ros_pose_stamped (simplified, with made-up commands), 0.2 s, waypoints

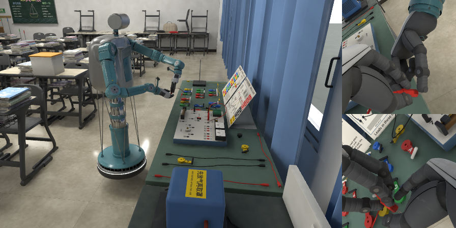R 491 -74 128, 30 93 -21, 76 -37 -53, 17, tips 15 25 125, 15 70 125, 6 44 69. L 505 -66 146, -18 2 -98, -7 100 3, 6, tips 15 -36 124, 24 -56 125, 6 -57 125. Base. Camera 743 -1997 759, -12 91 -39, 99 13 0
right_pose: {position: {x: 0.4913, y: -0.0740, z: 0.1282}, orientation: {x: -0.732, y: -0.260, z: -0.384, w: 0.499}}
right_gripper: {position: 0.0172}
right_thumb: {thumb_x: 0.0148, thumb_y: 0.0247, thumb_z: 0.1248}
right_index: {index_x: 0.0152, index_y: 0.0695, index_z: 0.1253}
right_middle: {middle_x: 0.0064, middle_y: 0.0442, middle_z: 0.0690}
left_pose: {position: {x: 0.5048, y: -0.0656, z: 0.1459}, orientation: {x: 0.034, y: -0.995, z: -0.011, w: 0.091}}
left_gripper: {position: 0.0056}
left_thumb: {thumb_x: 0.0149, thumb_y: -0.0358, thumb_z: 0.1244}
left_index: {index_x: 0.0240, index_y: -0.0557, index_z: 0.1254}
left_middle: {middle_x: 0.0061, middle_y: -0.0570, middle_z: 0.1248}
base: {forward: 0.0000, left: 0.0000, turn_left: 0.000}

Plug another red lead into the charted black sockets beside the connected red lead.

right_pose: {position: {x: 0.4913, y: -0.0742, z: 0.1283}, orientation: {x: -0.732, y: -0.259, z: -0.384, w: 0.500}}
right_gripper: {position: 0.0180}
right_thumb: {thumb_x: 0.0148, thumb_y: 0.0233, thumb_z: 0.1247}
right_index: {index_x: 0.0148, index_y: 0.0696, index_z: 0.1254}
right_middle: {middle_x: 0.0064, middle_y: 0.0446, middle_z: 0.0726}
left_pose: {position: {x: 0.5048, y: -0.0656, z: 0.1460}, orientation: {x: 0.034, y: -0.995, z: -0.011, w: 0.091}}
left_gripper: {position: 0.0000}
left_thumb: {thumb_x: 0.0158, thumb_y: -0.0431, thumb_z: 0.1226}
left_index: {index_x: 0.0230, index_y: -0.0514, index_z: 0.1238}
left_middle: {middle_x: 0.0060, middle_y: -0.0542, middle_z: 0.1234}
base: {forward: 0.0001, left: -0.0002, turn_left: 0.000}
